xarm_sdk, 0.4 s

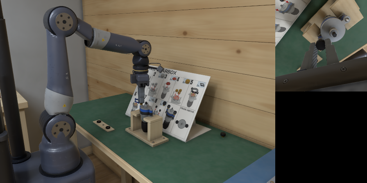R 426 -35 165, 0 0 -100, -44 -90 0, 19. Base. Camera -193 -830 492, 58 77 -28, 80 -60 -1
arm.set_servo_cartesian([426.0, -35.1, 164.7, -180.0, -0.2, -26.1])
arm.set_gripper_position(148)
base.move(0.0, 0.0, 0.0)

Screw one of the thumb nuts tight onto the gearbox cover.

arm.set_servo_cartesian([425.8, -35.3, 163.4, -180.0, -0.2, -77.3])
arm.set_gripper_position(2)
